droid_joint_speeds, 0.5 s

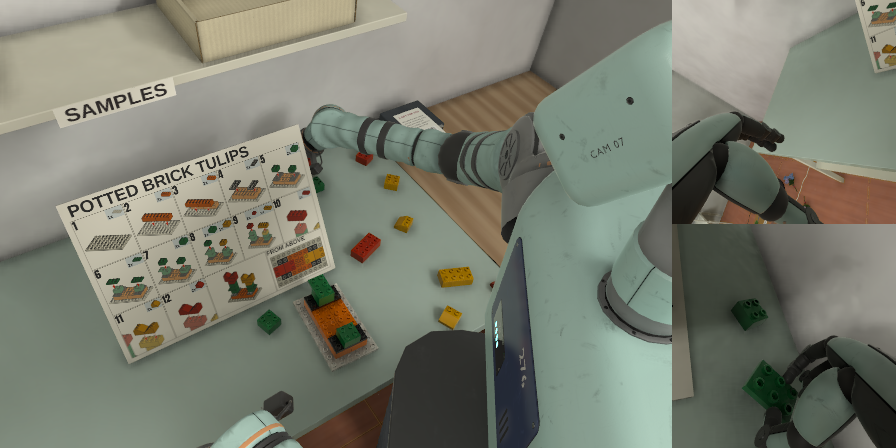R joints 9 48 6 63 69 -52 0, 440 -592 788, 0 0 -100, 98 -20 0, 16, tips 14 19 91, 16 58 92, 5 37 54. L joints 70 57 -71 138 79 -112 131, 386 122 1014, 0 0 -100, -100 0 0, 81, tips 13 10 103, 18 -89 104, 3 -90 105. Torso joints 310. Base. Camera 226 253 1630, 7 -66 -75, -99 -16 4

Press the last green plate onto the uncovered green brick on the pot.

[-0.89, 0.13, 0.32, 0.91, 0.40, -0.07, -0.17, 0.99, 0.000, 0.000, 0.000, 0.000, 0.000, 0.000, 0.000, 0.000, 0.000, -0.01, 0.00, 0.00, -0.01, -0.01, 0.01, -0.02, 0.00, 0.000, 0.000, 0.000, 0.000, 0.000, 0.000, 0.000, 0.000, 0.000, 0.002, 0.000, 0.000, 0.000]
